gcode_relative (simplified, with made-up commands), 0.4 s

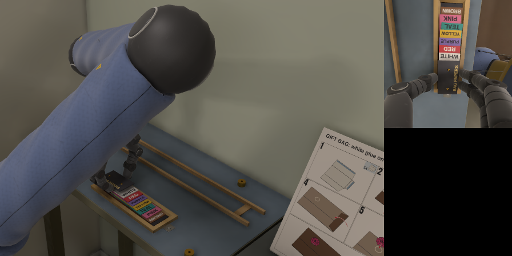R 487 -23 46, 1 -1 -100, -97 -25 -1, 46, tips 0 -35 177, 15 33 178, -15 34 178. Base. Camera 90 -1007 775, 46 74 -48, 86 -51 4

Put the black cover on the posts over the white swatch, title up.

G91 G1 X0.5 Y-0.5 Z-4.0 A0.0 B0.0 C0.0 S44.0
